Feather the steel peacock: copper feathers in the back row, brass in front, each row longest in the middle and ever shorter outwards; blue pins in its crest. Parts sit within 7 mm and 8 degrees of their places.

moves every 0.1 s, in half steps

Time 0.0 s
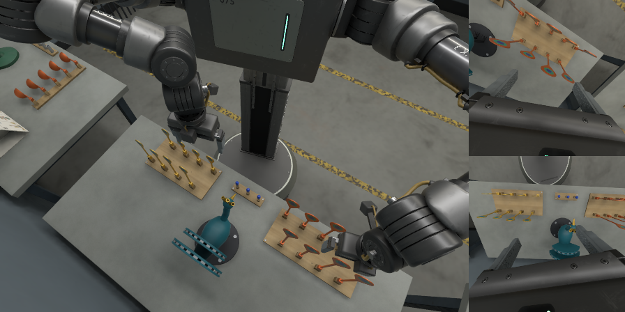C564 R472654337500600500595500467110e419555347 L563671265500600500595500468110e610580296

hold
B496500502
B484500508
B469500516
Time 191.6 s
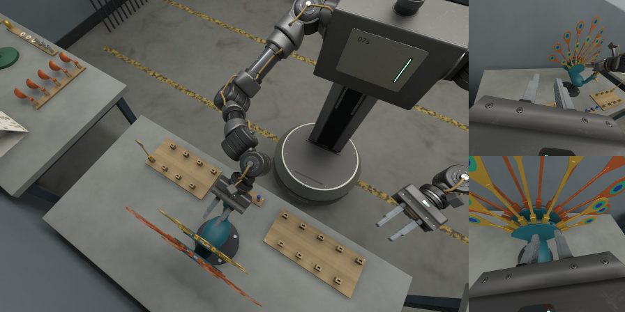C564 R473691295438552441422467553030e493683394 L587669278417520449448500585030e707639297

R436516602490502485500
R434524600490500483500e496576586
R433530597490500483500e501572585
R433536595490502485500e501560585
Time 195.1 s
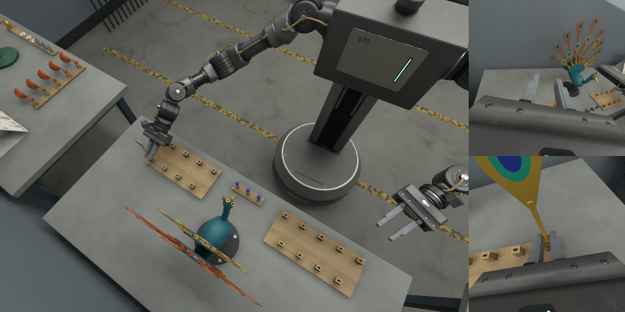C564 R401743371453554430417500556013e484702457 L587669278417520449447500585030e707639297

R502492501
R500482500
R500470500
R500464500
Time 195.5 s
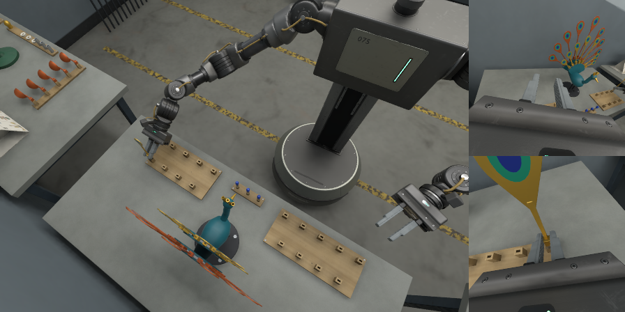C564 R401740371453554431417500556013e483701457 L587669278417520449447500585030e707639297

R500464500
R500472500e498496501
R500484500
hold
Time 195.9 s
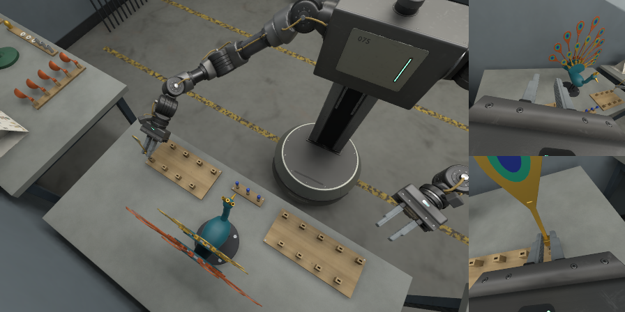C564 R401735371453554430417500556013e483700458 L587669278417521449447500585030e707639297

R500498500
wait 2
R505494495
R512488487
R525480470
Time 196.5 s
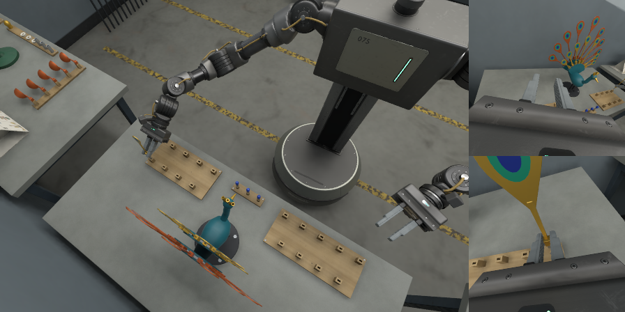C564 R402734369453554431417500556013e483700458 L586669278417521449447500585030e707639297

R535472456
R547460438
R554452426501500498500
R560448415499500496500e505510445
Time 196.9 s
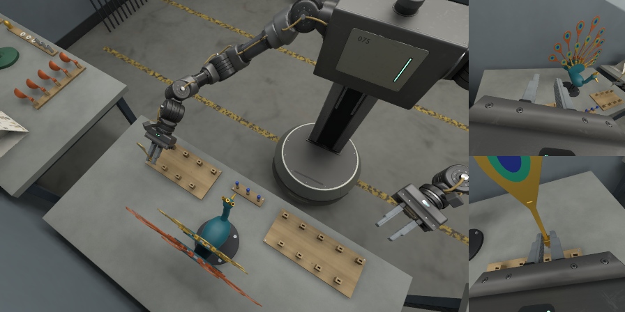C564 R411726357453555431417500556013e484702454 L587669278417520449447500585030e707639297

R560450413498500493500
R563452412494500490500
R564452414491498487500
R565450417488498482500e511502430
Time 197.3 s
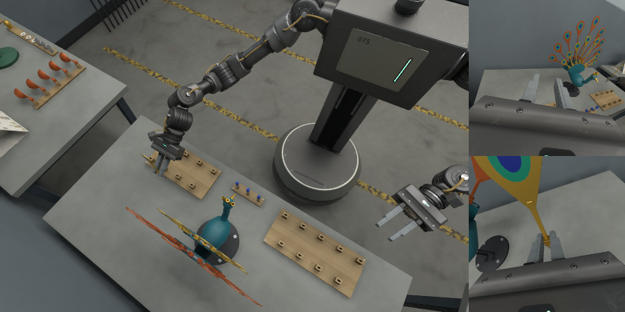C564 R423717340457555428418509556013e485703442 L587669278417520449447500585030e707639297

R566448423487500480500
R568446424485500479500
R569444426487500482500
R569442426487500482500
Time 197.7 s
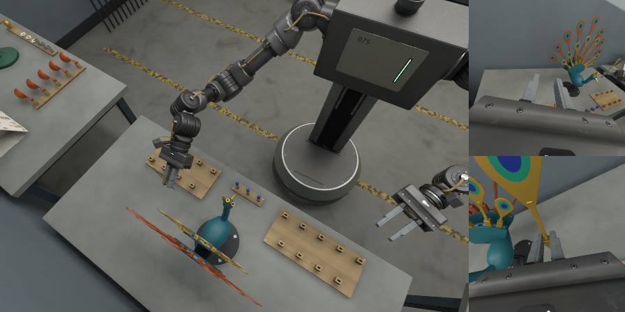C564 R436707325464553423420525555013e487702429 L587669278417521449447500585030e707639297

R567440426488500484500e521490427
R564440422489500487500e522486423
R562438420491500487500e522480421
R557442416493500490500e521474425
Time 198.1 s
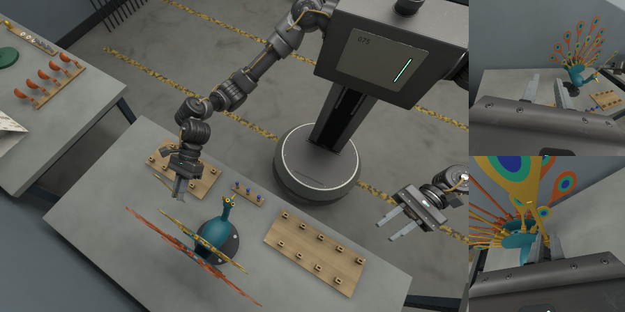C564 R447697312469552420423535553013e491699414 L587669278417521449447500585030e707639297

R554444413492500491500
R544456411
R533470414497500497500
R517488426
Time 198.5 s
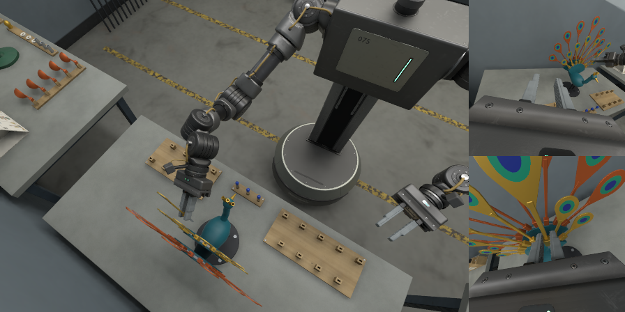C564 R456687293471550418424540551013e494692400 L587669278417520449447500585030e707639297

R502502440498502499500
R494510461
R492510477
R496508493
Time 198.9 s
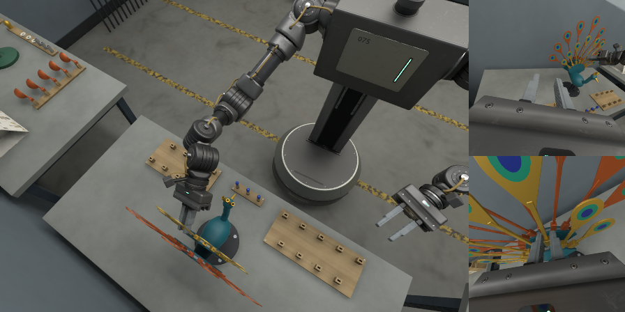C564 R456689285471550418425541552013e495688395 L587669278417521449447500585030e707639297

R499502498
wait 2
R499500502
R502502501500498500500
R504508501
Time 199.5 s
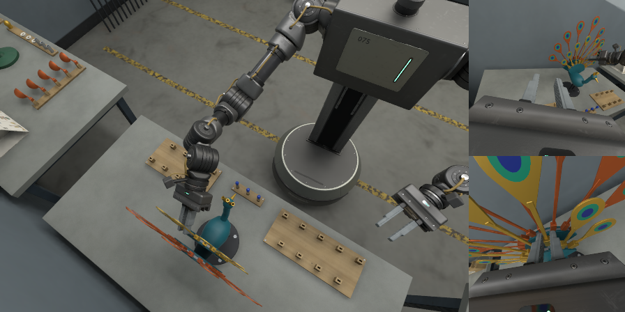C564 R456690285471550418425541552013e495688395 L587669278417520449447500585030e707639297

R505512497
R507516496
R507520496
R509522496
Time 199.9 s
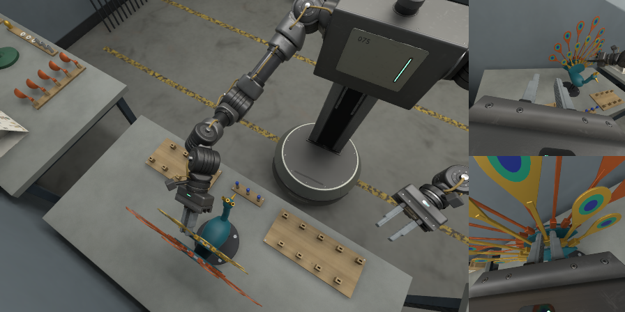C564 R457693284471550418424541551013e496690396 L587669278417521449447500585030e707639297

R507520496
R507516496
R505510497e509510498
hold
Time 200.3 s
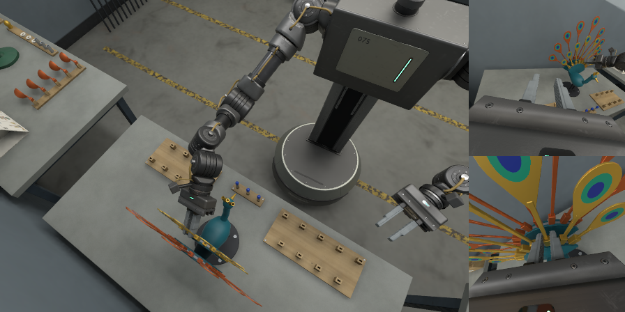C564 R458696283471550418424541551013e497692396 L587669278417521449447500585030e707639297

hold
hold
R500500500500500500510
R500500500500500500505
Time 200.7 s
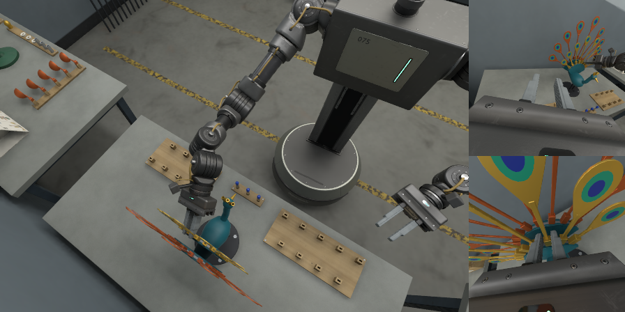C564 R458696283471550418424541551021e498692396 L587669278417520449447500585030e707639297

hold
hold
R501500502
R504496509
